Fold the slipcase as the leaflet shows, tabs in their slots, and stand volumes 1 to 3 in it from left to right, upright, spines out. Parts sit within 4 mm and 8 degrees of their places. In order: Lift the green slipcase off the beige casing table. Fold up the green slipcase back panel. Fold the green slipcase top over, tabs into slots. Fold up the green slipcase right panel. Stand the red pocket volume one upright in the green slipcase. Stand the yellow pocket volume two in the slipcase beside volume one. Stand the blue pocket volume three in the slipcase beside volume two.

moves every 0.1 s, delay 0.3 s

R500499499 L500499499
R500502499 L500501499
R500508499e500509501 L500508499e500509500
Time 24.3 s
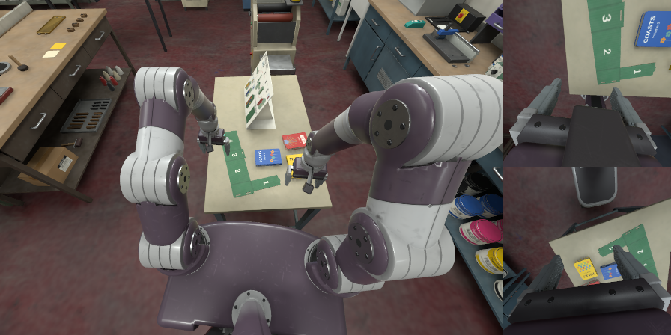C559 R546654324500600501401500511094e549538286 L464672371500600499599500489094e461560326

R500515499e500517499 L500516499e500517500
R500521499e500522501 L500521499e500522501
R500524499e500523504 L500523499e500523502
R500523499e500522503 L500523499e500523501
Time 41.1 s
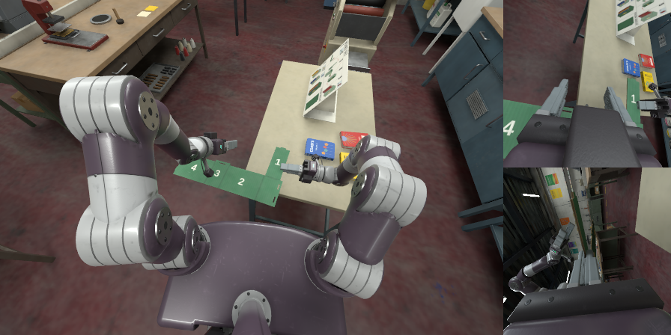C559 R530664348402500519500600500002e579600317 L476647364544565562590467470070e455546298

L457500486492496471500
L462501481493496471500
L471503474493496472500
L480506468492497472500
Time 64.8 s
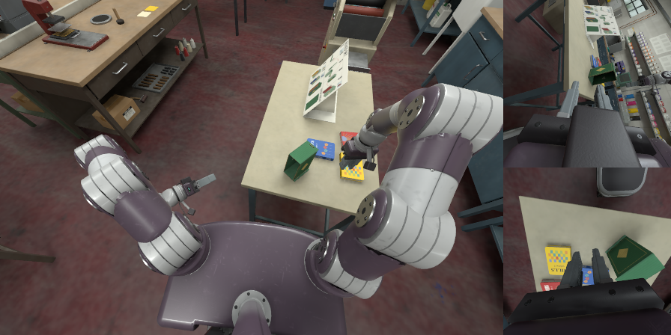C559 R595656344499600500400499503022e571551298 L459680343579519558542414470031e406601318

R545501491500526498500 L478485469490496480500
R534501493500520498500 L485487476494498485500
R520501496500512498500 L492491486497499491500
R508500498
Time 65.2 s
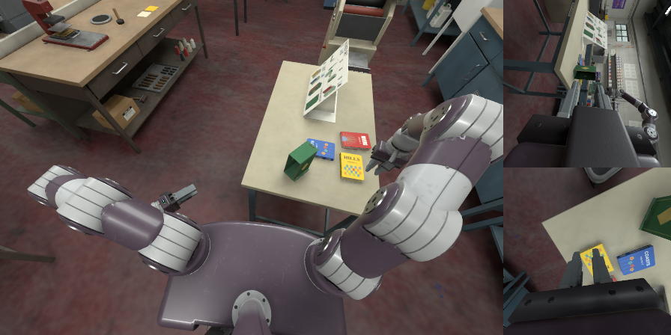C559 R616657340499600500412499547022e584555298 L445676329579508561515401494031e390603297

L500499500
hold
hold
hold
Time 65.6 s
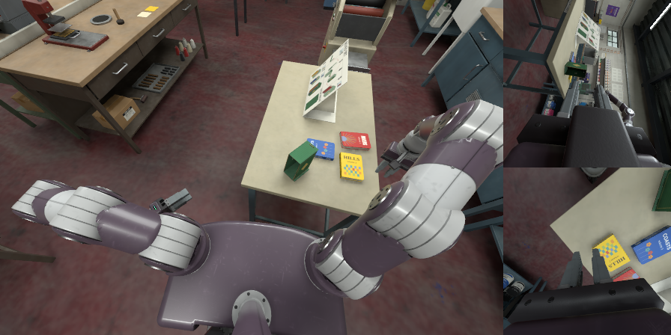C559 R626657338500600500423500564022e589558298 L441672323578501563500400501031e386604288

R501500499
R502501499 L501499499
hold
hold
hold
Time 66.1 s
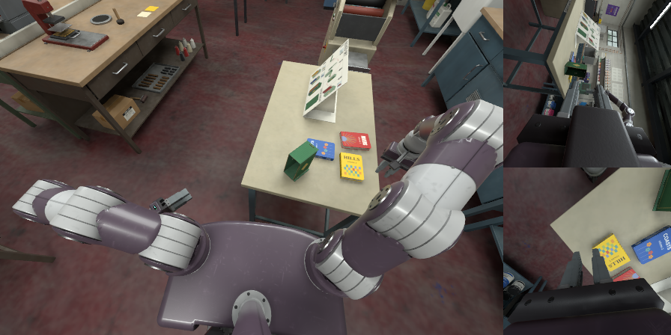C559 R626657338500600500423500564022e589558298 L441672323578500562500400501031e386604288

B500498502
B502490510
B505477524
R504501500 L504499500500500500500 B507464539
B510454550
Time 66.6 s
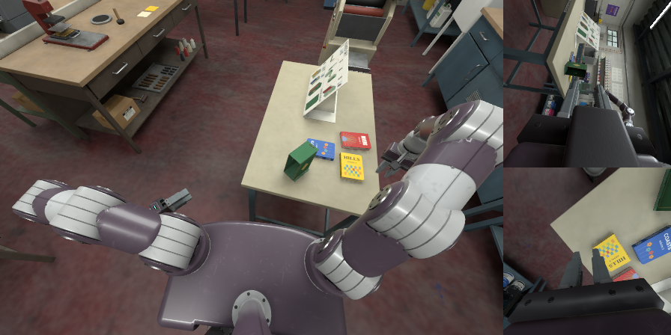C559 R626658338500600500423500563022e589558298 L441672323578500562500400501031e386604288

B512446557
B513443561
B513444561
B511449556
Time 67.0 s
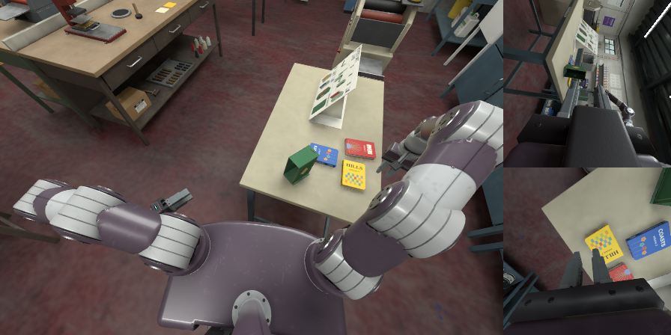C559 R627657338501600500423500563022e591558298 L442672323578500562500400500031e387604289

B509457546
B507468534
B504482520
hold
